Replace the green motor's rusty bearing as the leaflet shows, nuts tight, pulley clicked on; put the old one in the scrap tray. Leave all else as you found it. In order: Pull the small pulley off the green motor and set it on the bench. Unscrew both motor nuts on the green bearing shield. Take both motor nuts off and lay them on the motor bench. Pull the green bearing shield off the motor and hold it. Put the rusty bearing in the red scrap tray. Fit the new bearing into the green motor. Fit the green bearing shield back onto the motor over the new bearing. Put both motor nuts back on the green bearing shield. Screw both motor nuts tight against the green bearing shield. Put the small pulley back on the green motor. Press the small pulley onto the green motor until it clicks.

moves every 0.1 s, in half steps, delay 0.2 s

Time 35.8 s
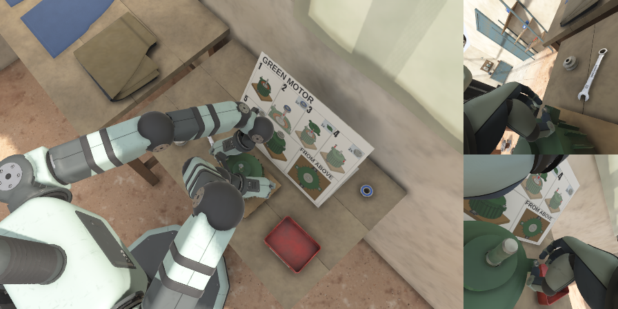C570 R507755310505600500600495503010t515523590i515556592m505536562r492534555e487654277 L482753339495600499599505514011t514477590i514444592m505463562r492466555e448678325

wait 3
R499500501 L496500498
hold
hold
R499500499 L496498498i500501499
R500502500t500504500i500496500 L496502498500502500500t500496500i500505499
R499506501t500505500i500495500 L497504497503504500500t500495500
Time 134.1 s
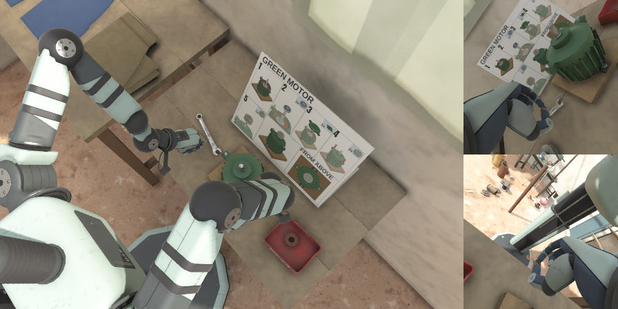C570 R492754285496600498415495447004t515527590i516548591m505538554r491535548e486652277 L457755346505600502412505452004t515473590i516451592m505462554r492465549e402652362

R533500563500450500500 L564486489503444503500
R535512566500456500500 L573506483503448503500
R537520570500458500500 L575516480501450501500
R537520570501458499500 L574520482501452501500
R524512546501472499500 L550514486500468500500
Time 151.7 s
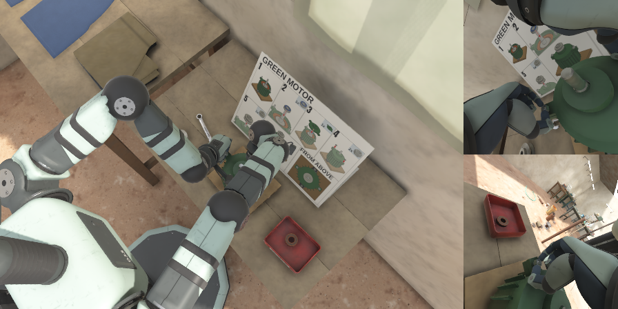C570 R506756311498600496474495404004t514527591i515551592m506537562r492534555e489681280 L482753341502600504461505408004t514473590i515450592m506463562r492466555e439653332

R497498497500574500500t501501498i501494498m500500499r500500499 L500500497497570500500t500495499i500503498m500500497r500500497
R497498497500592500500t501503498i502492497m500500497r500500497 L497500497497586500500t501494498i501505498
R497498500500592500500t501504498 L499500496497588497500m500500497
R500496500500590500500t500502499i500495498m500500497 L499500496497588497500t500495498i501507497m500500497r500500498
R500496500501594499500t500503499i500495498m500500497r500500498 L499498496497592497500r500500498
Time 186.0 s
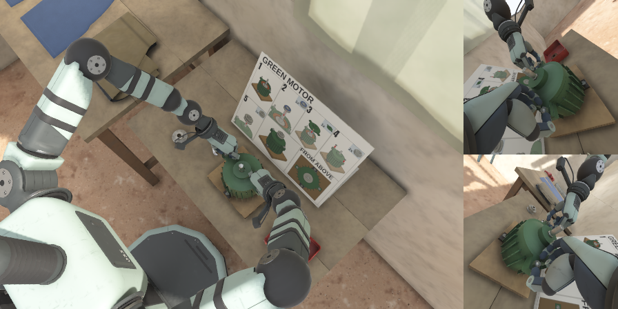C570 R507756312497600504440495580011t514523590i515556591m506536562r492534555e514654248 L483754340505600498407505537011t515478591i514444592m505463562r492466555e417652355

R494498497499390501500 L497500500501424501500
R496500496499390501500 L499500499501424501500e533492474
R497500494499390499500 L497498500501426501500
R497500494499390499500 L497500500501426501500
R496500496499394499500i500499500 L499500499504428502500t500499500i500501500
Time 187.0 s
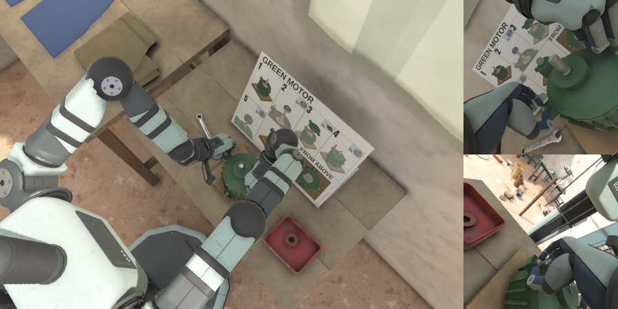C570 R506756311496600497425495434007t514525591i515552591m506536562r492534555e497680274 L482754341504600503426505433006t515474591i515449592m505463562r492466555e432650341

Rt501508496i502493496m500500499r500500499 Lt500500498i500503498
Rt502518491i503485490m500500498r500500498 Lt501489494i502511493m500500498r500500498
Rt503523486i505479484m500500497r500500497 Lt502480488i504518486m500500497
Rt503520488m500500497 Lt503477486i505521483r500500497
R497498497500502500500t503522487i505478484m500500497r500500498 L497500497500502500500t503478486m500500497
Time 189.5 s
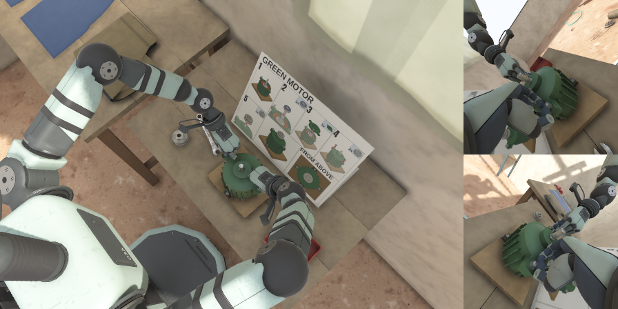C570 R507756314497600504439495579000t511537588i516544590m506536555r492535549e513655250 L484754342505600496437506577000t517469590i515454592m505462552r491464546e421655354

Rt504480505i499509500m500500502 L486504483500506503500t506503501i499497501
Rt505478505i499506500m500500503 Lt504503501i499496501
Rt506478504 Lt503502500i500498500
Rt508479502 Lt502503500i500498500
Rt508490500 Lt499506500i499494499m500501502r500501502
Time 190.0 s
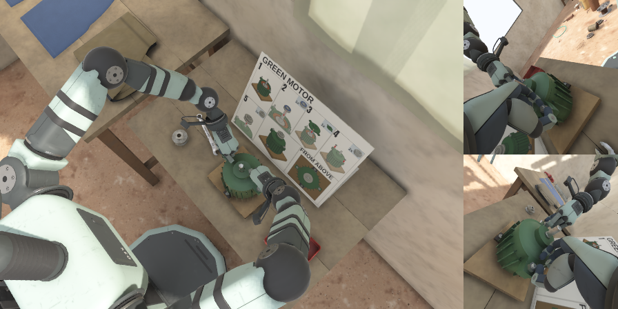C570 R507756314498600505448495585006t510528589i515555591m506536561r492534555e514654249 L483755341503600495447506585004t523473591i515449593m505462552r491464546e424658352

R500502500500500500500t499505500 Lt494505500m500501505r500501504
R500502503t497510500 Lt493502500m500501507r500501504
Rt497510499 Lt494500500i500499499m500501506r501501505
Rt498506499 Lt496499500i500501499m500500505r501501505
Rt499501499
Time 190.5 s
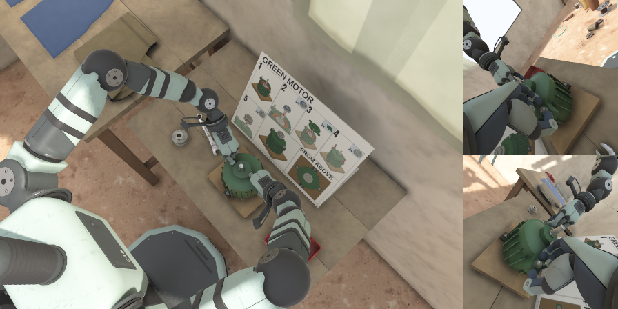C570 R506757312497600504448495585016t516517591i514555591m506536562r492534555e514654248 L483755340503600496447505585012t519478590i514443592m505463557r491465550e424658352

Rt499504498i501493498m500500499r500500499
Rt500510496i502488495m500500497r500500497 Lt499500500r500500501
R497498500t500500501i500502501m499500500r499500500 L497498500
R499496499t500498501i499506502r500500501 L497496500
R499496499t500497502i499508503m500500502r500500502
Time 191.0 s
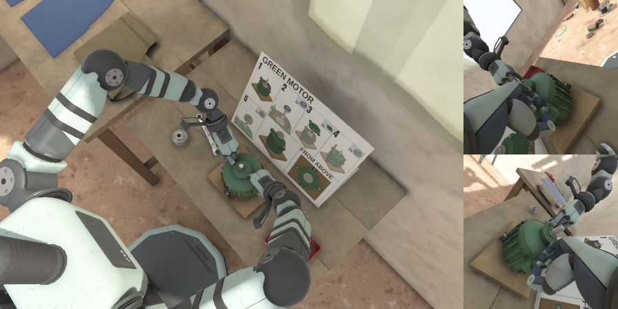C570 R507756312497600504448495585004t514526589i516549589m506536560r492534554e514654248 L483755340503600496447505585010t515477590i514444591m505464562r492466555e424658352

Ri499503501 L497496497
Ri500501500
hold
hold
R499498499500494500500 L499500499500498500500
R496498498500486500500 L499500499500496500500
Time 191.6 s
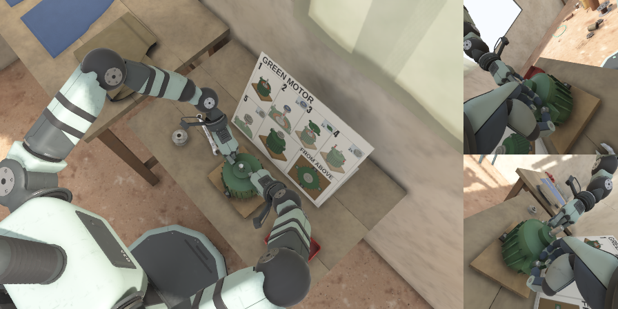C570 R507756312497600504448495585011t514523591i515556592m505536562r492534556e514654248 L483754340503600496447505585011t515477590i514444591m505464562r492466555e424657352

R496500498500482500500 L499500499500494500500
R499502499500480500500t500501500i500499500 L499502499500494500500t500499500i500501500
R499502499500486500500t500505500i500495500 L499502499500494500500t500496500i501504500
L497500500t500495500i501505500
Ri500495500 Li501505500
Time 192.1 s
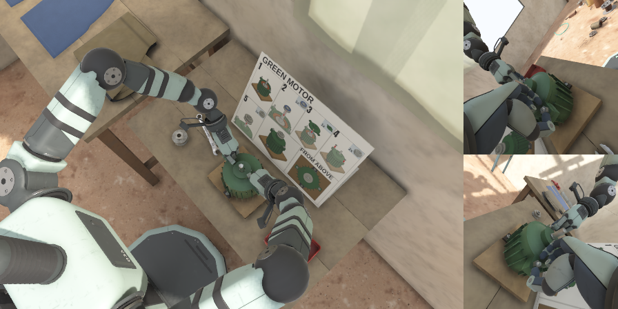C570 R506756312497600504438495578011t514523591i515556592m505536562r492534556e514655250 L483754340503600496444505583010t515477591i514444591m505464562r492466555e423657353

Rt501498500i501495500 L499498499t500502500i500505500
Rt501497500i501495500 Li500505500
Ri501495500 Li500505500
Rt500502499i500498499 Lt500497499i500502499
Rt501513495i502489493m500500498r500500498 Lt501487494i502510493m500500498r500500499
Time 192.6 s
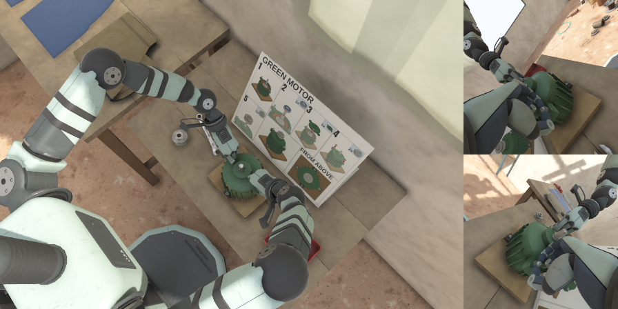C570 R506756312497600504436495577005t514525591i515549592m505536562r492534556e514655250 L483755340503600496443505582005t515475591i515451592m505464562r492466555e423657353

R500500497t503522488i504482485m500500497 Lt502478488i504518486m500500497r500500497
Rt503524485i505479482r500500497 L497500500500502500500t503477485i505521483
R499500499500514500500m500500497 L499500499499516499500t503477485i505521482m500500497
R499500499500532500500t503525484i505477481m500500497r500500498 L497500497499532499500t503475484i505523481r500500498
R500500497501544499500r500500498 L497500497500542500500m500500497r500500498
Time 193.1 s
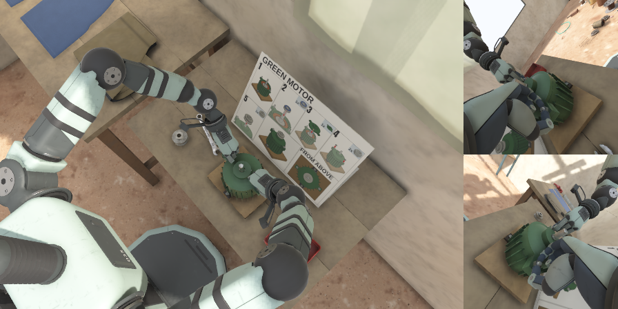C570 R506756312497600504436495577003t515526590i516547592m506536560r492534553e514655250 L483755340503600496443505582003t515473590i516452592m506463559r492466553e423657353

R501500499501546499500m500500497r500500498 L497500497500544500500t502476483i506523480r500500498
R501500499500546500500 L497502497500546500500
R501500499500544500500t506522486i504479483m500500498r500500498e506500489 L496502496499544499500t500478486i505521483m500500498r500500498
R503502500500530500500t503510495i501490494m500500501r500500499 L494502497500530500500t499490495i502510494m500500499r500500499
R503502500501514499500t502500500i500499500r500500501 L494502497500514500500t498500500i500501500m500500501r500500501
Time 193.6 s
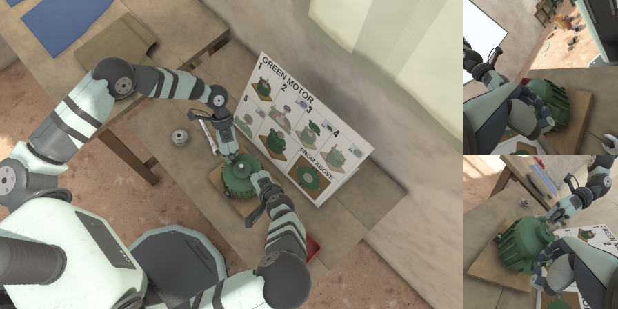C570 R506756312498600505466495594003t511527591i516548593m506536555r492534551e514652247 L483754340501600495475505597003t518473591i515452593m506463556r492466550e428663350

Rt503499500i500501500 Lt498501500i500499500
Rt503499500
Rt502498500i500502500 Lt500501500i500499500
Rt501497500i500503500 Lt500503500i500498500
Rt501493501i499508500m500500502r500500501 Lt499506499i499493499m500500501r500500501
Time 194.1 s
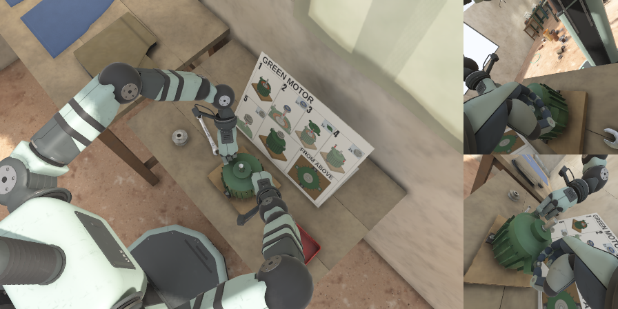C570 R507756312499600505479495598004t511526591i516549592m506536556r492534551e515652245 L483754340501600495488505599005t517474591i515451593m506463556r492466551e430665349

Rt502494500i499509499m500500504r500500503 Lt497507499i499492498m500500503r500500503
Rt503495500i499508499m500500504r500500503 Lt497504500i499495499m500500504r500500504
Rt503497500i499503500m500500503r500500503 Lt498499500i500499500m500500504
R499498499i499499500m500500502 L499496499t499497500i500501500m500500503
R497496500t502500500i500497500 Lt500497500r500500501
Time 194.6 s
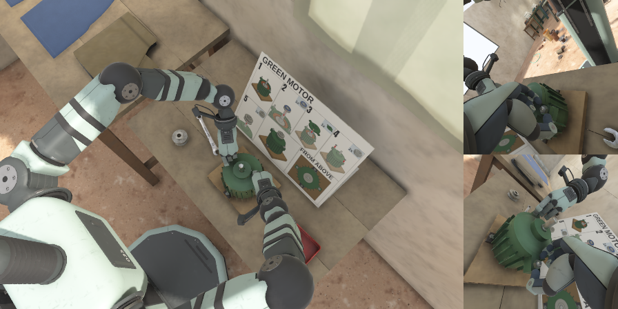C570 R507756312499600505479495598014t513520590i515557592m506536559r492534553e515652245 L483755340501600495488505599014t516480590i514444591m506464558r492466553e430665349

R497494500m500500501 L497496497
Rt499503500 L497496497
R499498499t499504500
hold
R499498499500502500500t500501500i500501500 L499498499500498500500t500501500i500499500
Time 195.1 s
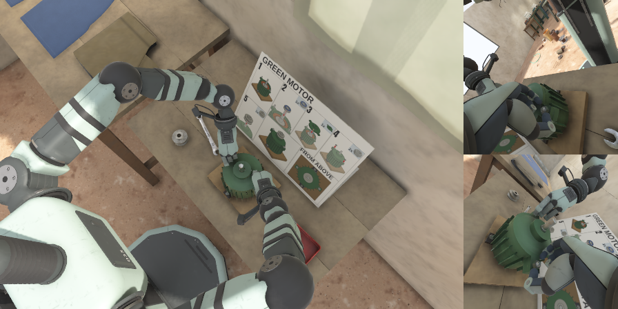C570 R507756312499600505479495598014t516520590i515556591m506536562r492534555e515652245 L483754340501600495488505599011t515477591i514444591m506464562r492466555e430665349

R499480499500512500500 L497480500500472500500
R502456496500524500500 L496456501501436501500
R513432485501526501500 L486448508501410501500e430416528
R526422469501522504500t499498500i499501500 L476454515501400501500
R539428460508532517500t499495500i499505500 L470460521499396501500
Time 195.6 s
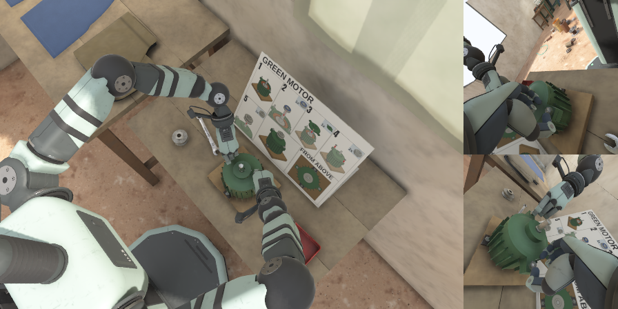C570 R507752312499600505488495599012t515522590i515557591m506536562r492534555e514648243 L483750340502600495466505594012t515478591i514443592m506464562r492466555e426657350

R545444454518550530500t499492500i499508500 L471466525497396500500
R545462454523562539500t497490501i499510500 L471472528490402498500
R539474460525564540500t499489503i499511503 L470476529483408497500
R533480463525564540500t499489507i499511507 L467484535473416492500
R529480464526564539500t500489510i499511510 L464488537465426486500
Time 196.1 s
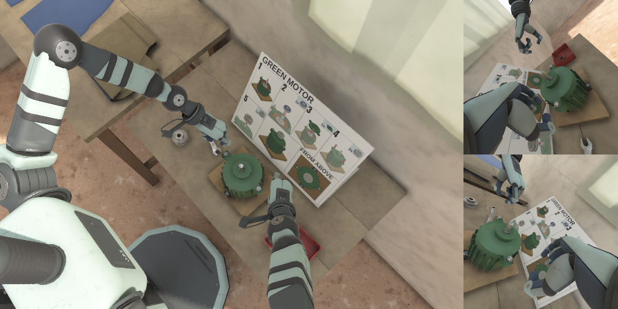C570 R516735302484597519527486595023t513514590i513564591m506536562r492534555e516641222 L476740346507600495405508529013t515478591i514443592m506464562r492466555e405641356

R528480462526564539500t500491510i500506509 L462494539461432482500
R528482462525564540500t500494506i500505505 L462496536459434481500
R528482462526566542500e497532433 L473498523471456487500
R526482464525562540500i500501501 L488498508489482494500
R519490474516542526500
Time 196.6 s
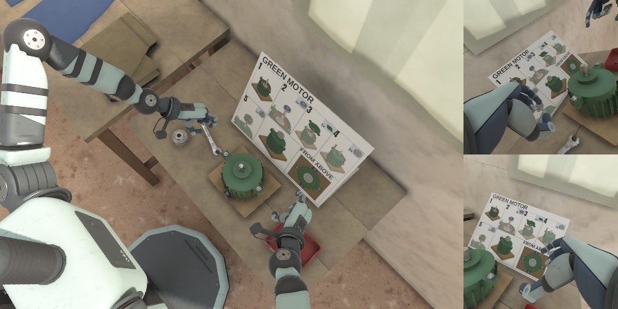C570 R525730294473579554581488558047t512499603i512580603m506536562r492534555e518649200 L467737355530592474411517457013t515478591i514443592m506464562r492466555e385645363

R507496487507518510500
hold
hold
hold
hold
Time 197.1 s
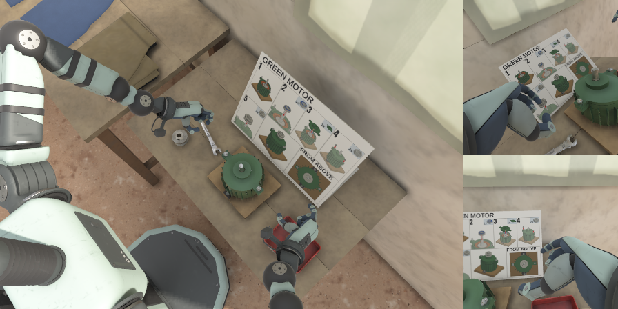C570 R529727289478566571596501529048t512498603i512581604m506536562r492534555e517653192 L466737356534590472415517450013t515478591i514443592m506464562r492466555e383647364

Li500500501m500500501
Lt500504505i500495507m499500507
Lt500514512i501483513m499495523
Lt500525513i502474511m499473538
Lt499526508i503476505m501454534
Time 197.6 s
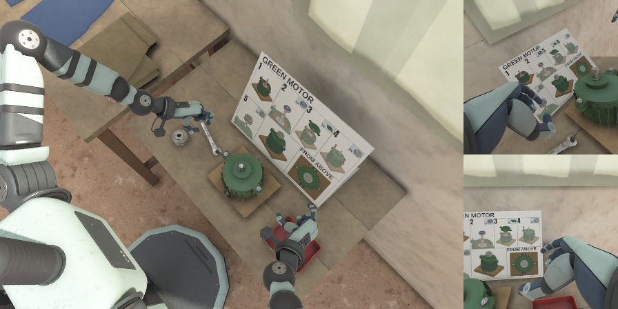C570 R529727289478567571596500529048t512498603i512581604m506536562r492534555e517653192 L466737356534590472415517450016t515481594i514439597m505464567r492466555e383647364

Lt498519501i503490501m502457520
Li502496499m500472504
Li502498500m500486500
hold
L483498505497494497500t500497501i501502500m500505500
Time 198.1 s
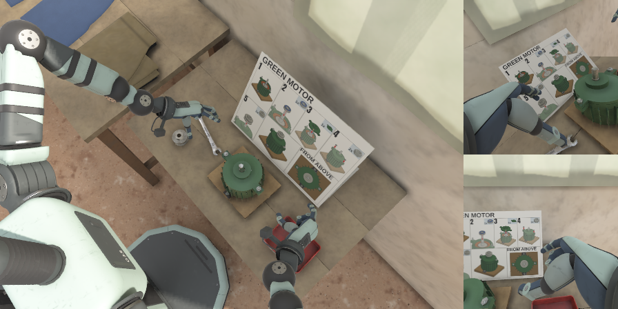C570 R529727289478567571596500529048t512498603i512581604m506536562r492534555e517653192 L466737356534590472415517450081t513509604i518412605m506418606r492466555e383647364

L444498517492474494500t500494501i501507501m500509500e431516505
R497498500 L409498526487458493500t500490501i501507501m500510500e390524500
L393498530485450493500t500494500i500506500m500503500
L395500529483450491500t500496500i500505500m500503500
L399510527483448491500i500502500m500500499
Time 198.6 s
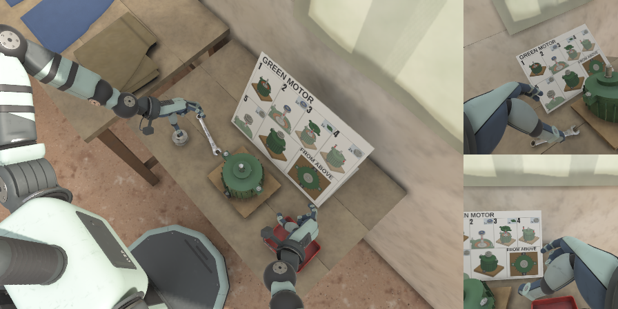C570 R529727289478567571596500529048t512498603i512581604m506536562r492534555e517653192 L454737360543586475428516432070t513502605i520419605m505421605r492466555e369650364

L412528523485448493500t500492501i500502501m500505500
L425554520485448493500t500499500i500501500m500501500
L445570514486456494500t500498500m500501500
L469568508490470496500t500490500i500505500m500505500r500500499
L487560501494480497500t500500499i500500499m500499500r499500500
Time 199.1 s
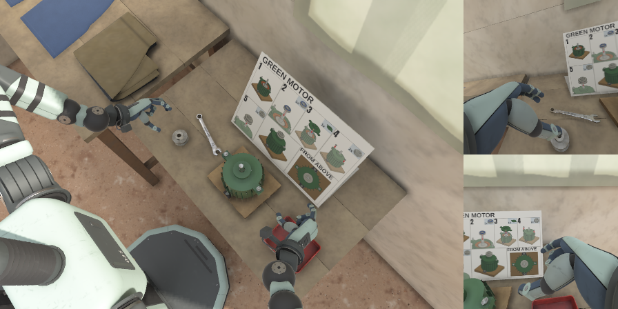C570 R529727289478567571596500529048t512498603i512581604m506536562r492534555e517653192 L432743367559579485464509407061t513497605i520423606m505425605r492466555e343661359

L493554501497484497500t500503500i500499500e431648428
L491566503496480496500r500500501
L494586500493476496500t500503500
L503568494494484497500
L504532496
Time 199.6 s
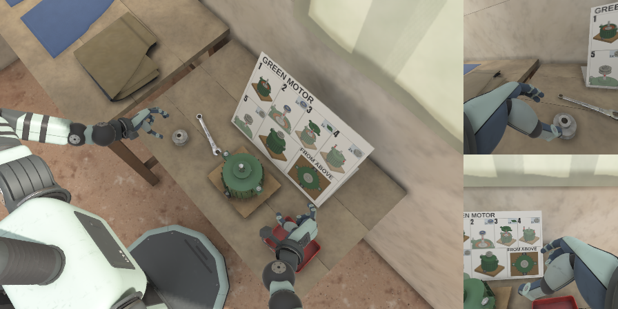C570 R528727289478567571596500529048t512498603i512581604m506536562r492534555e517653192 L427764369564576494488502401062t513498605i520423605m505424605r491466555e328696345

L501504499500498500500
hold
L497498497
hold
hold
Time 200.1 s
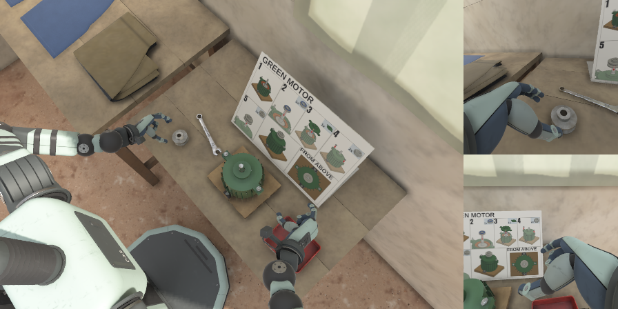C570 R529727289478567571596500529048t512498603i512581604m506536562r492534555e517653192 L428770368565576496493500400063t513498605i520423606m505423605r492466556e328710337

hold
L514518497
L528538495
L531540495
L527534496
L521526496
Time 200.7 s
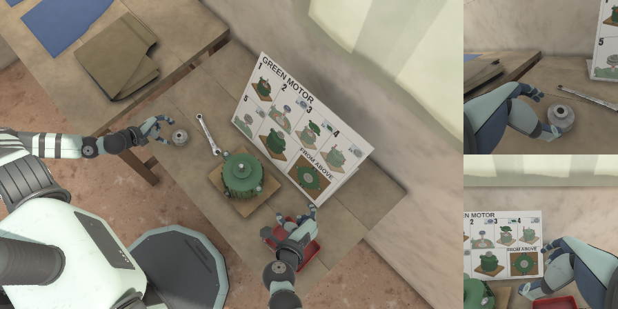C570 R529727289478567571596500529048t512498603i512581604m506536562r492534555e517653192 L431774368565576496494500400063t513498605i520423606m505423605r492466556e331716334

L516520496
L509510497
hold
hold
hold
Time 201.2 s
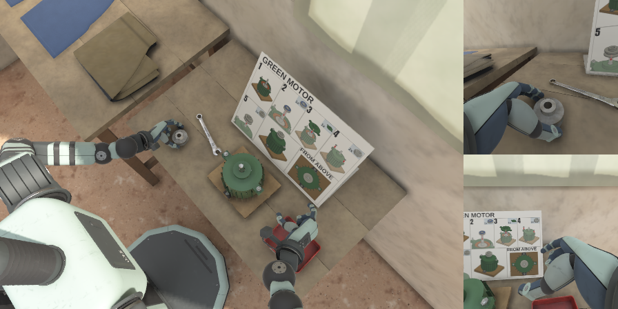C570 R529727289478567571596500529048t512498603i512581604m506536562r492534555e517653192 L436781367565576496493500400063t513498605i520423606m505423605r492466556e336724331

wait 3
Lt500497500i500502500m500504500
Lt500495500i500504500m500505500
Lm500505500
Lt500496500i500504500m500505500
Lt500501500i500504500m500505500
Lt500501500i500504500m500505500
Li500504500m500505500
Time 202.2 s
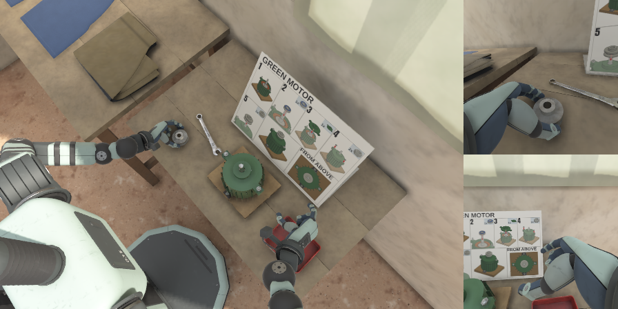C570 R529727289478567571596500529048t512498603i512581604m506536562r492534555e517653192 L436781367565576496493500400054t513494605i520427606m505429605r492466556e336724331

Li500505500m500505500
Li500499500m500505500
Li500499500m500505500
Lt500499500i500501500m500501500
Lt501481499i499510499m500508498r500500499
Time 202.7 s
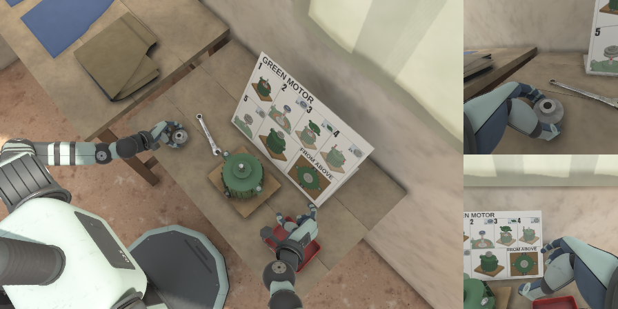C570 R529727289478567571596500529048t512498603i512581604m506536562r492534555e517653192 L436781367565576496493500400049t513496605i520431606m505437605r492466556e336724331

Lt502464493i499518497m499516494r500500497
Lt504453485i498523494m499522490
Lt504456485m499523489
Li498525493m499524490r500500498
Lt502467491i498521495m499521492r500500498
Lt502469492m499520493r500500498
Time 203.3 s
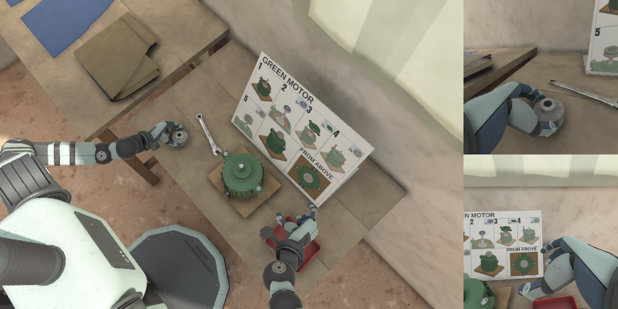C570 R529727289478567571596500529048t512498603i512581604m506536562r492534555e517653192 L436781367565576496493500400040t513489604i520434605m505438605r492466553e336724331

Lr500500498
L499490499i499520495r500500498
L499472499e493492501
L494448503501502499500r500499498e483482502
L489426505501508499500e471456519
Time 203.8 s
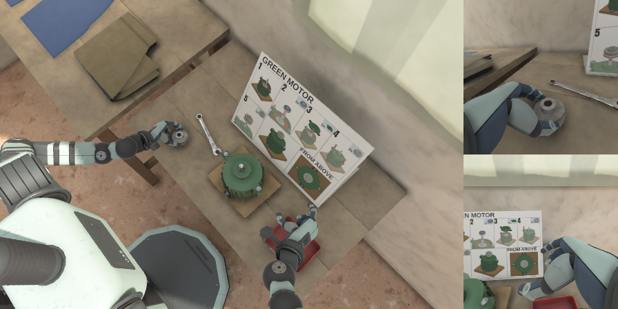C570 R529727289478567571596500529048t512498603i512581604m506536562r492534555e517653192 L436780367565576496494500400040t514489605i520434605m506439606r492466550e336724331

L480412508501512499500t502464489i497522495m498522491
L476404509501516499500t502460486i497524493m498523489r500499499
L476412507501516499500t503456483i497526492m498525488e480362569
L483424502501514499500e490382548
L490438498501512499500r500499499e487436510
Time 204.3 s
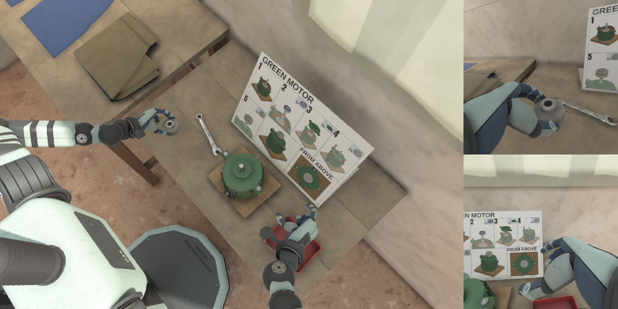C570 R529727289478567571596500529048t512498603i512581604m506536562r492534555e517653192 L433761369565575492486502401040t513489604i520435605m506439606r492465548e328707339

L492438500501512499500e476482478
L502426496504516499500e481500477
L517412486504522499500
L545428468504522499500
L569456453503520500500t506456483
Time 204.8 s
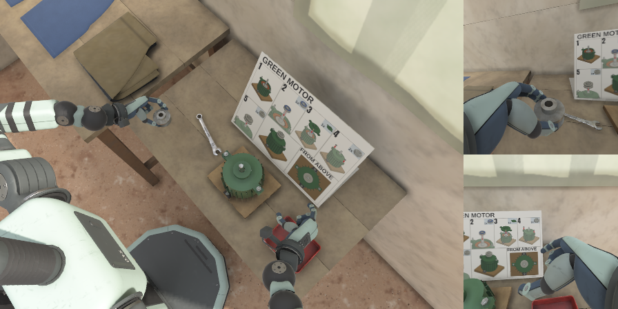C570 R529727289478567571596500529048t512498603i512581604m506536562r492534555e517653192 L430743369565575485474503404039t512489604i521435605m510441605r492464547e323691341

L585478447503518500500
L588492444501516499500
L586498443501516499500
L585498441501516499500t507456483
L585496441503516497500
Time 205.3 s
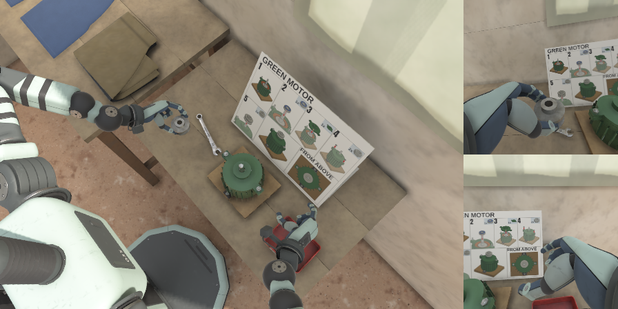C570 R529727289478567571596500529048t512498603i512581604m506536562r492534555e517653192 L451732356561575475456506411039t512489604i521435605m510441605r492464546e343672360

L586496440503516497500
L588498441501516499500
L588498441503516500500
L585498444503514500500
L579500447501512499500e601496478
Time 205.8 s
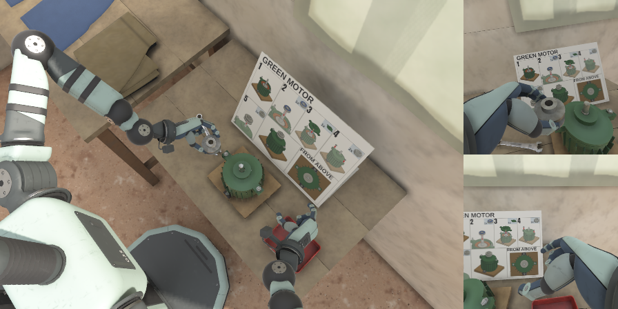C570 R529727289478567571596500529048t512498603i512581604m506536562r492534555e517653192 L475732341558575467443509418039t514489605i521435605m509441605r492464546e380659368

L565506455501508499500e583510479
L547510466501504499500
L526506481
hold
L497498500
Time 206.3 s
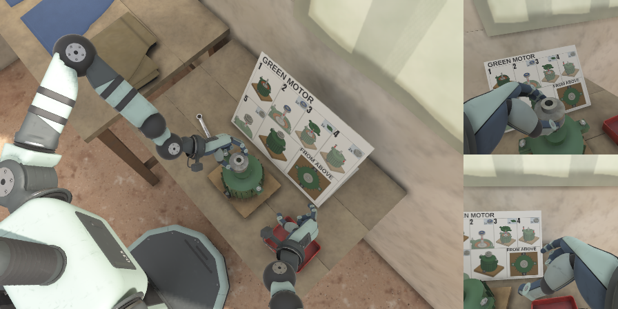C570 R529727289478567571596500529048t512498603i512581604m506536562r492534555e517653192 L492733329556575464437510423039t515489605i521435605m510441605r492464546e406658363

hold
L497498500
hold
hold
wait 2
L496498501
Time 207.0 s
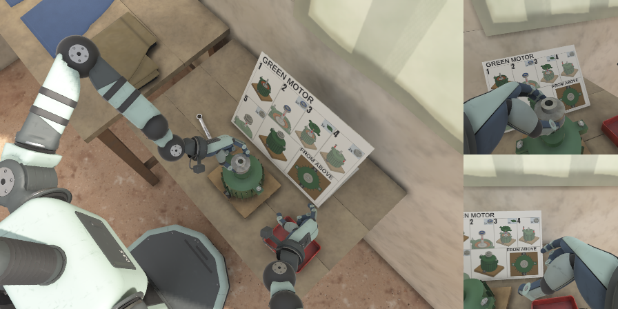C570 R529727289478567571596500529048t512498603i512581604m506536562r492534555e517653192 L494733328556575464437510423039t515489605i521435605m510441605r492464546e407658362

hold
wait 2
L499506501497500494500t506456483m495524489
L498514504497500491500
L497516506499500493500t505455482m497522490
L497514503t499455479i498522493m504524489
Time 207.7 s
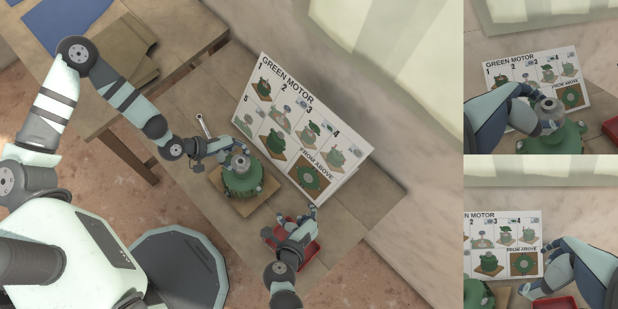C570 R529727289478567571596500529048t512498603i512581604m506536562r492534555e517653192 L494734328557574464437511423039t515490605i520435605m507441605r492464546e407659362

L494518500t494456479m505521491
L496516498
L496510498m502523489
hold
L496510498t493457480i497523491m502523488
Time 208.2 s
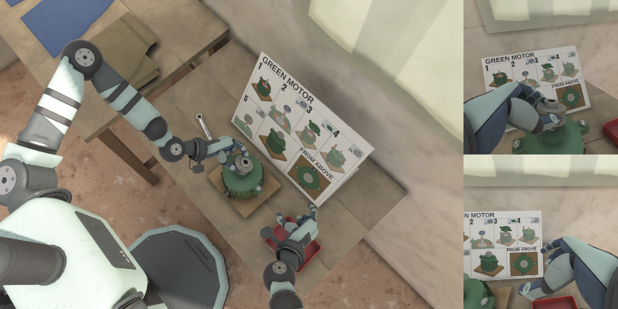C570 R529727289478567571596500529048t512498603i512581604m506536562r492534555e517653192 L494737329560572463438513423028t523484604i520443605m502445605r492464546e407664364

hold
hold
L497506500
L500504500t492456479i496521491
L500502500
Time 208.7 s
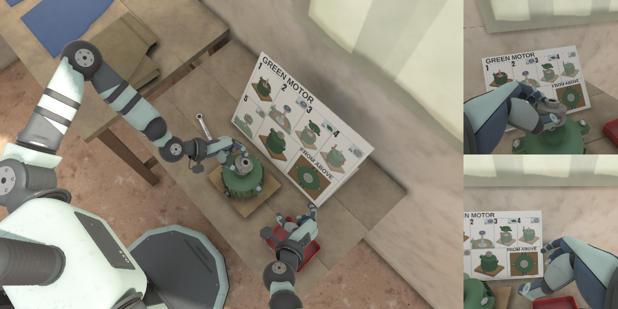C570 R529727289478567571596500529048t512498603i512581604m506536562r492534555e517653192 L494737329560571463438513423028t523485604i522443605m504445605r492464546e407664364

hold
hold
L496504501
hold
hold
